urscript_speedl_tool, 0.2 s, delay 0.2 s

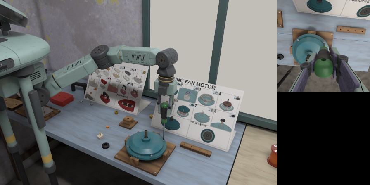R 107 566 889, 0 100 0, 90 0 -44, 31. Base. Camera 1569, -1 47 88, 100 2 0

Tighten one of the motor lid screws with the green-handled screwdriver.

speedl(in_tool([-0.005, -0.001, 0.017, 0.00, 0.01, -1.13]), a=5)
rq_move(208)
set_base([0.000, 0.000, 0.00])
